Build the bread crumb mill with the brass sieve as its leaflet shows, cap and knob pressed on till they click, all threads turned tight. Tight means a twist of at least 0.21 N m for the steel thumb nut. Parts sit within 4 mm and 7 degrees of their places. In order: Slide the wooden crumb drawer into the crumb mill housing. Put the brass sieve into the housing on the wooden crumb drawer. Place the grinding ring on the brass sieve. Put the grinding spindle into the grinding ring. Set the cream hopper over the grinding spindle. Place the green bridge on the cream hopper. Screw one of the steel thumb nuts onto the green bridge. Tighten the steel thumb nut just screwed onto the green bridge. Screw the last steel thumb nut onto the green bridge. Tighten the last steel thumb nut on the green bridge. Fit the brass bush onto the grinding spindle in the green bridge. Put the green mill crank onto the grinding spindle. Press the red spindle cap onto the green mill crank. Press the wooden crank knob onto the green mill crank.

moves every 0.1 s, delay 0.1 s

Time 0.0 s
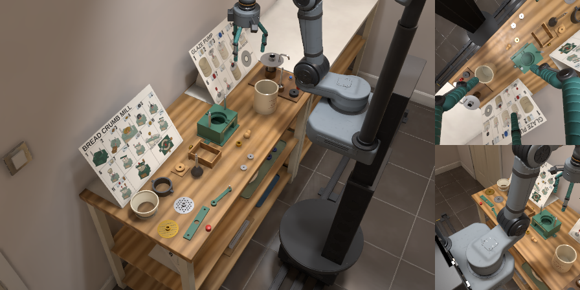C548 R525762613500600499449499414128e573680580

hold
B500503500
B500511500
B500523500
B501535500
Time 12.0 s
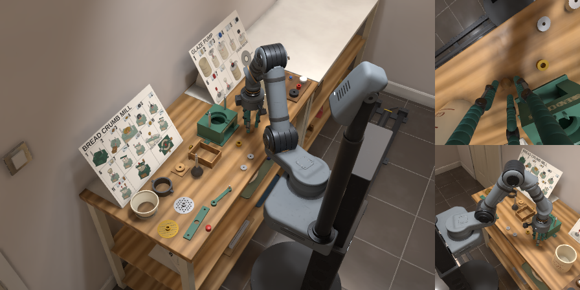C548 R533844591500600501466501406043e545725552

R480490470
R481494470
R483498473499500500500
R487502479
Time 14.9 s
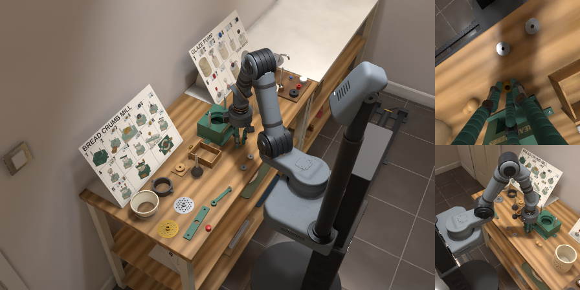C548 R521851572500600500465500406025e534725546

hold
R500496500
R499492498
R496491493
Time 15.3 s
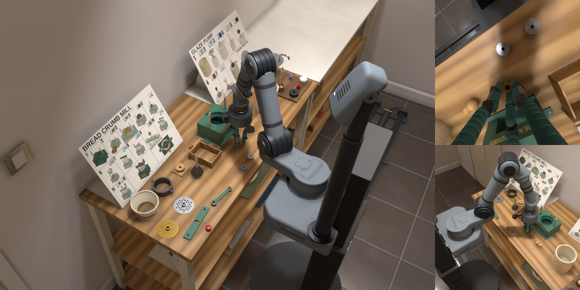C548 R521850572500600500465500406025e535724544

R492491487
R489494483
R488498480
R489502483
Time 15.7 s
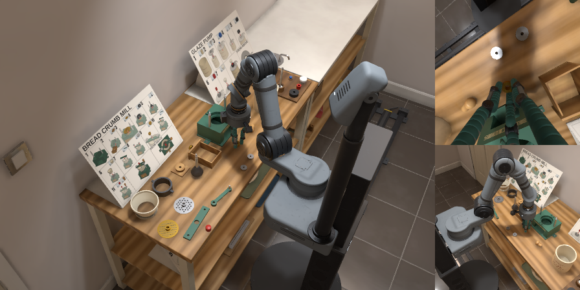C548 R518847566501600501465501406025e533722537

R491505488
R495506493
R498505497
R500504499
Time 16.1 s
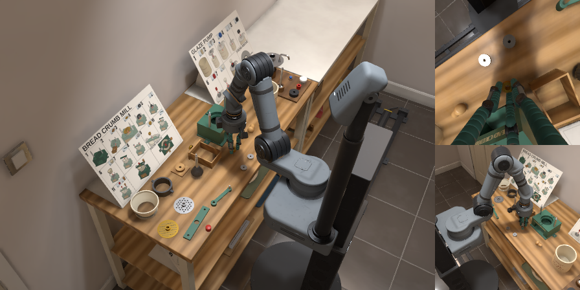C548 R514849561501600500465501406025e530723537

R500505500
R500505500
R500504501
hold
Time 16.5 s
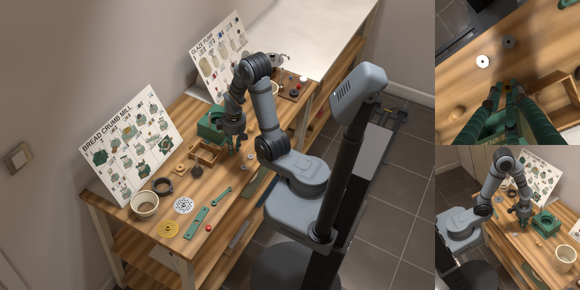C548 R514851561501600500465500406025e529724538

hold
R500501500500500500513
hold
hold
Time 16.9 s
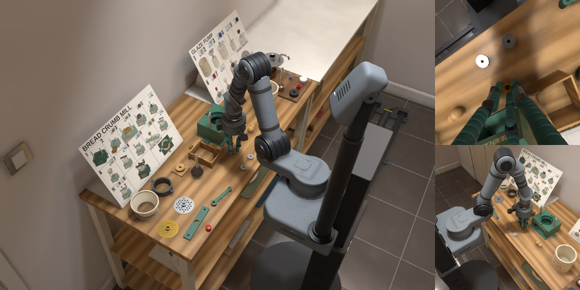C548 R514851561500600500465500406027e529724538

hold
hold
hold
R500497500
R500492500
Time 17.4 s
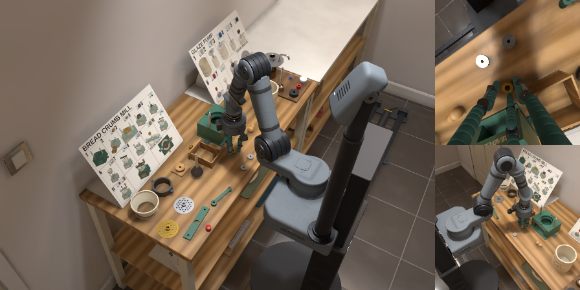C548 R514851561501600500465500406038e529724538

R499483500
R498473500500498500500
R494469500500494500500
R488471500500488500500
